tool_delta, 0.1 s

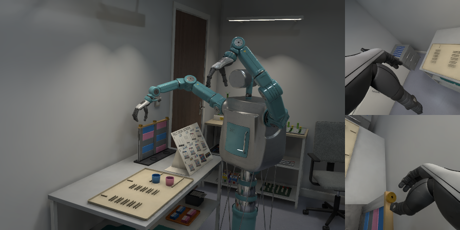R -205 436 2101, 0 100 0, -89 0 -46, 42, tips 15 18 125, 21 75 125, 4 75 125. L 228 125 1533, 0 100 0, 84 0 54, 96, tips 15 12 123, 21 -106 124, 4 -106 125. Base. Camera 750, 1 18 98, 100 -4 0

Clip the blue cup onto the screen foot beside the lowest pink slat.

R490493493500500502500t500500500i500500500m500500500 L500500500 B500500500
